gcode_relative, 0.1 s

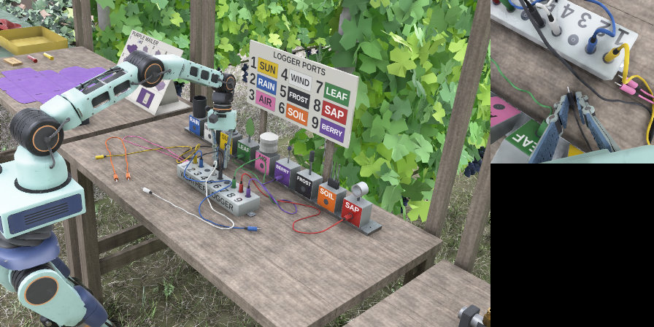R 666 5 25, -14 -18 -97, -70 71 -4, 19. Base. Camera -453 -1362 922, 60 66 -45, 76 -65 5

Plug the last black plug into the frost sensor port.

G91 G1 X-0.2 Y0.0 Z-0.4 A0.2 B0.0 C0.0 S19.4
